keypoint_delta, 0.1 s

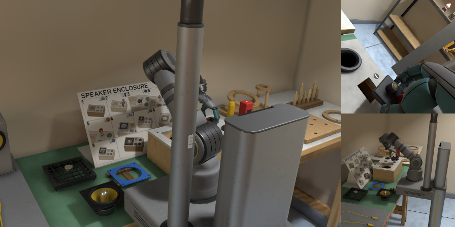R 175 548 1258, 0 100 0, 69 0 -72, 36, tips 15 17 104, 20 66 105, 5 65 105. Base. Camera 729, 2 38 92, 100 -5 0

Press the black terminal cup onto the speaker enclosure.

R527519510514499495485500509t501527492i499486497m500486496
